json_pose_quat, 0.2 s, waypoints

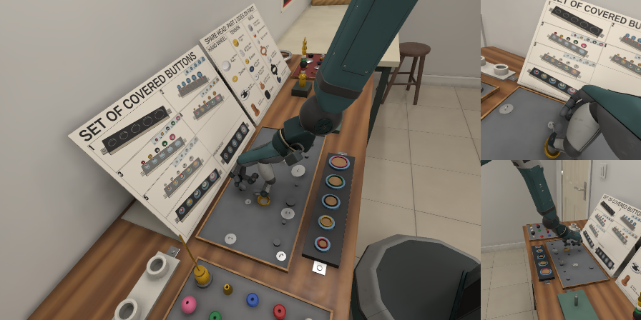R 517 397 31, -7 39 -92, 98 18 0, 8, tips 18 31 106, 18 63 108, 6 44 74. Camera 253 643 474, 55 -49 -68, -74 -67 -12
{"arm": {"position": [0.517, 0.397, 0.031], "rotation": [0.153, -0.626, -0.754, -0.130], "gripper": 0.008, "thumb": [0.018, 0.031, 0.106], "index": [0.018, 0.063, 0.108], "middle": [0.006, 0.044, 0.074]}}

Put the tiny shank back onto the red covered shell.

{"arm": {"position": [0.514, 0.409, 0.011], "rotation": [0.150, -0.622, -0.758, -0.127], "gripper": 0.007, "thumb": [0.018, 0.030, 0.106], "index": [0.017, 0.063, 0.108], "middle": [0.007, 0.044, 0.074]}}
